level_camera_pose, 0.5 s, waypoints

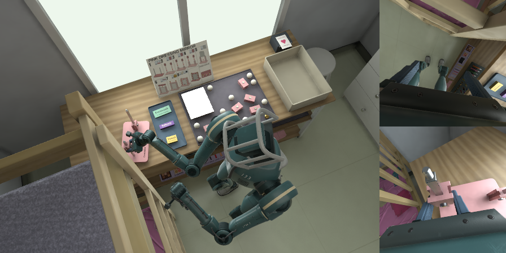R -458 1613 602, -71 71 -1, -1 0 100, 43. L -135 1577 290, 0 100 0, -53 0 84, 110. Base. Camera 1800, -5 91 41, 100 6 0
R385903401429571499499500600043 L466894322500600500447500584110 B500500500

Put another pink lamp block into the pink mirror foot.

R385929401429570499498500600033
